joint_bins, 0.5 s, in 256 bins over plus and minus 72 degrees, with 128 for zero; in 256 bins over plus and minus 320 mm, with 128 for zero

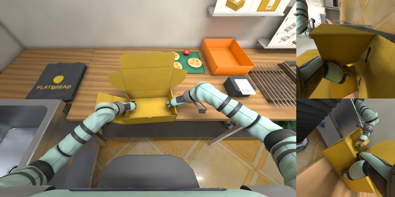R joints 31 45 -41 100 92 -67 -42, 436 -144 853, 26 2 -97, -6 100 0, 8, tips 12 37 104, 18 58 105, 4 58 103. L joints 14 28 -34 109 40 -51 -42, 455 96 849, 70 8 -71, -11 99 1, 0, tips 17 -34 103, 18 -43 106, 3 -40 104. Torso joints 308. Base. Head 0 52. Camera 97 -3 1426, 57 0 -82, 0 -100 0

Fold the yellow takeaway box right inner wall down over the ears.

127 127 128 126 128 129 125 0 128 128 128 128 128 128 128 128 128 128 128 128 128 128 128 128 0 128 128 128 128 128 128 128 128 128 128 128 128 128 128 128
